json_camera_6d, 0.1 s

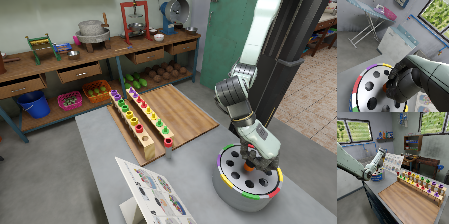R 279 158 561, 1 75 66, 77 42 -49, 27, tips 19 32 148, 31 77 150, 9 80 150, -13 49 76. Camera 648, 0 -76 -65
{"arm": {"position": [0.279, 0.158, 0.561], "rotation": [0.639, -0.512, 0.574, 0.769, 0.415, -0.486], "gripper": 0.027, "thumb": [0.019, 0.032, 0.148], "index": [0.031, 0.077, 0.150], "middle": [0.009, 0.080, 0.150], "ring": [-0.013, 0.049, 0.076]}}

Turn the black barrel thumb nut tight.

{"arm": {"position": [0.280, 0.158, 0.560], "rotation": [0.801, -0.394, 0.450, 0.598, 0.520, -0.610], "gripper": 0.013, "thumb": [0.022, 0.051, 0.143], "index": [0.029, 0.069, 0.147], "middle": [0.008, 0.069, 0.146], "ring": [-0.013, 0.049, 0.074]}}
